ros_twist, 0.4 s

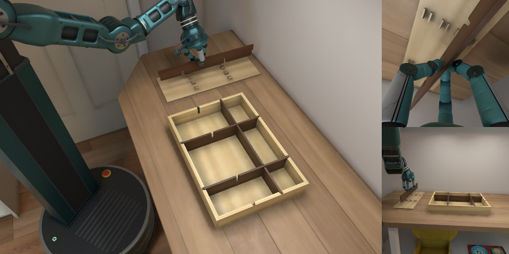R 330 508 90, 6 18 -98, -75 66 7, 0, tips 0 -13 152, 5 3 151, -5 3 152. Base. Camera 790 -342 846, -34 55 -76, 88 47 -6

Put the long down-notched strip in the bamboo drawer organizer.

twist: {linear: {x: 0.000, y: 0.000, z: 0.074}, angular: {x: 0.02, y: -0.01, z: 0.00}}
gripper: {position: 0.042}
thumb: {thumb_x: 0.000, thumb_y: 0.000, thumb_z: 0.000}
index: {index_x: 0.000, index_y: 0.000, index_z: 0.000}
middle: {middle_x: 0.000, middle_y: 0.000, middle_z: 0.000}
cmd_vel: {linear: {x: 0.000, y: 0.000}, angular: {z: 0.000}}
